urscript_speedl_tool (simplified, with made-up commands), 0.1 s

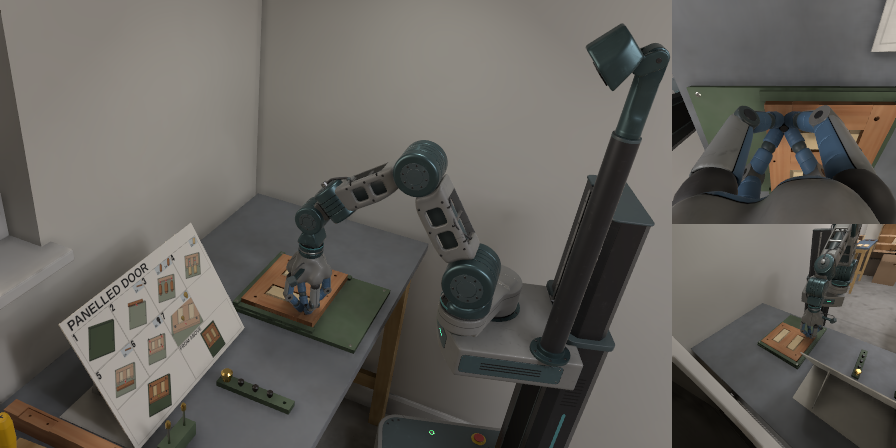R 19 987 1251, 0 100 0, -38 0 93, 8, tips 0 -13 157, 13 0 157, 0 14 157, -14 0 157. Base. Camera 1850, 5 51 86, 100 -10 0

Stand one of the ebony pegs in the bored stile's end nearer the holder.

speedl(in_tool([0.001, 0.001, 0.030, 0.00, 0.00, 0.00]), a=5)
rq_move(255)
set_thumb([0.000, 0.000, 0.000])
set_index([0.000, 0.000, 0.000])
set_middle([0.000, 0.000, 0.000])
set_ring([0.000, 0.000, 0.000])
set_base([0.000, 0.000, 0.00])
